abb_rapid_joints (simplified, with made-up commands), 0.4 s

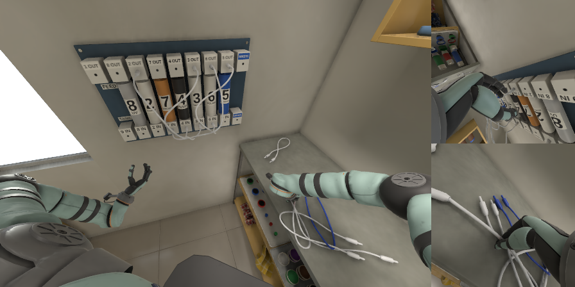R joints 83 26 -116 79 -142 86 -61, 497 -170 873, 0 0 -100, 51 -86 0, 0, tips 12 36 105, 14 43 105, 5 38 53. L joints 19 79 -89 93 -56 -109 45, 348 481 1018, 61 16 78, -76 41 51, 37, tips 13 -15 105, 18 -64 105, 3 -64 106. Torso joints 364. Base. Head 20 40. Camera 86 31 1503, 70 26 -66, 34 -94 -1
T_ROB_R: MoveAbsJ [82.5,26.5,-116.2,78.5,-141.6,86.2,-61.0], v10, fine, tool0;
T_ROB_R: g_MoveTo 0.0;
T_ROB_R: Set_thumb [12.5,36.4,105.5];
T_ROB_R: Set_index [14.2,42.6,105.4];
T_ROB_R: Set_middle [5.4,38.3,52.7];
T_ROB_L: MoveAbsJ [19.4,79.1,-89.0,93.4,-56.3,-109.4,44.9], v10, fine, tool0;
T_ROB_L: g_MoveTo 36.5;
T_ROB_L: Set_thumb [12.8,-14.8,104.8];
T_ROB_L: Set_index [17.9,-63.9,105.4];
T_ROB_L: Set_middle [3.3,-63.9,105.8];
Set_torso [364.4];
Set_base [0.0,0.0,0.0];
Set_head [19.9,40.1];

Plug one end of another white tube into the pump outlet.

T_ROB_R: MoveAbsJ [82.2,26.3,-116.1,78.2,-141.7,86.5,-60.2], v10, fine, tool0;
T_ROB_R: g_MoveTo 11.9;
T_ROB_R: Set_thumb [12.4,21.2,104.3];
T_ROB_R: Set_index [12.3,57.3,105.4];
T_ROB_R: Set_middle [5.4,37.1,61.0];
T_ROB_L: g_MoveTo 37.0;
T_ROB_L: Set_thumb [12.7,-14.9,104.8];
T_ROB_L: Set_index [18.0,-64.7,104.9];
T_ROB_L: Set_middle [3.2,-64.0,105.7];
Set_base [0.0,0.1,0.0];
